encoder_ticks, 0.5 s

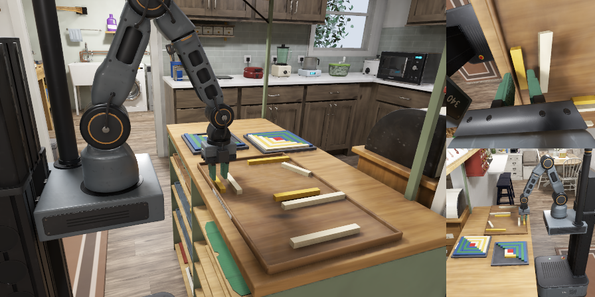R joints 0 15 138 1 25 89, 376 -1 52, 0 0 -100, 100 -1 0, 26. Torso joints 512. Base. Camera 103 -757 435, 33 88 -35, 94 -35 2
2053,2222,3623,2056,2337,3065,26,512,0,0,2048

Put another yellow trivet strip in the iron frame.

2053,2265,3621,2056,2295,3064,26,512,0,0,2048
